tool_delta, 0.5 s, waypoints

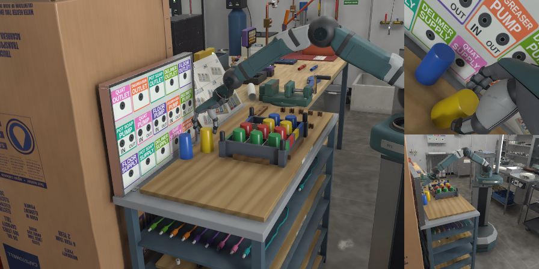R -14 583 1511, 0 100 0, -89 0 45, 57, tips 15 11 125, 24 83 125, 7 83 126. Base. Camera 689, -2 37 93, 100 5 0

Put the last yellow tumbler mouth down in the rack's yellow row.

R500500500500500500483t500508500i500491500m500490500 B500500500
